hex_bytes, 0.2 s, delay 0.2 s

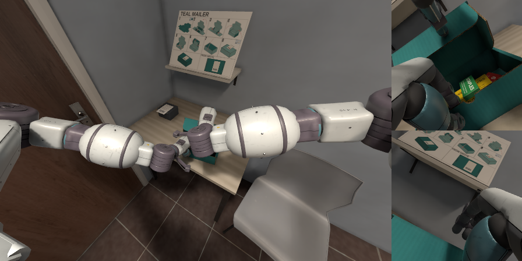R 56 427 504, 11 81 57, 29 -58 76, 55, tips 21 17 153, 30 93 155, 6 92 154. L -35 584 445, 13 94 30, -37 33 -87, 0, tips 21 -48 152, 29 -65 155, 5 -66 153. Base. Head 18 44. Camera 1425, 0 69 72, 100 0 0

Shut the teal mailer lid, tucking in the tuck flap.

80681A7FF80180C7FA984805827801800800800800800800800800800800800800FFF80081380A800800800800800800800800800800800
